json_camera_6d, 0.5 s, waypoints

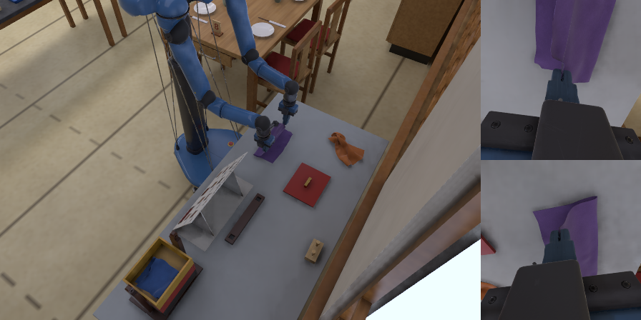R 132 -60 1805, 13 49 86, -83 -43 37, 2. L 252 -214 1916, -4 69 73, -84 -42 35, 2. Base. Camera 1531, 0 -58 -82
{"right": {"position": [0.132, -0.060, 1.805], "rotation": [-0.547, 0.759, -0.352, -0.827, -0.427, 0.365], "gripper": 0.002}, "left": {"position": [0.252, -0.214, 1.916], "rotation": [-0.546, 0.594, -0.592, -0.837, -0.420, 0.351], "gripper": 0.002}, "base": [0.000, 0.000, 0.000]}

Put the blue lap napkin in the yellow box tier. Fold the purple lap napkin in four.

{"right": {"position": [0.154, -0.037, 1.816], "rotation": [-0.553, 0.742, -0.380, -0.832, -0.470, 0.293], "gripper": 0.000}, "left": {"position": [0.272, -0.191, 1.926], "rotation": [-0.550, 0.613, -0.567, -0.830, -0.478, 0.288], "gripper": 0.000}, "base": [0.000, 0.000, 0.000]}
